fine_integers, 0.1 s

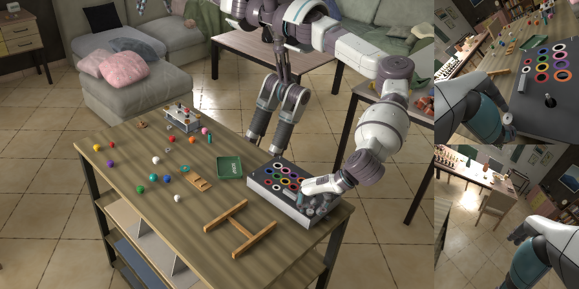R 418 -458 1313, -1 0 -100, 90 -44 -1, 119, tips 21 -14 152, 30 130 154, 6 130 155. L 611 730 977, -1 0 -100, -61 79 1, 18, tips 21 -31 153, 23 -85 155, 9 -54 93. Base. Camera 1390 1165 1862, -52 -61 -60, -76 65 0
41801,-45826,131304,-26577,-16629,38,11900,2128,-1358,15191,2994,12960,15360,574,13027,15451,61090,72993,97707,10015,-29624,-53,1759,2136,-3147,15297,2251,-8465,15502,854,-5427,9279,0,0,0

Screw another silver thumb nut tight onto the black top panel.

41910,-45871,131260,-26580,-16629,51,11900,2125,-1353,15192,2996,12955,15362,572,13023,15453,61050,72913,97807,14821,-27667,32,1769,2121,-3147,15291,2232,-8419,15493,849,-5398,9330,1,-16,2
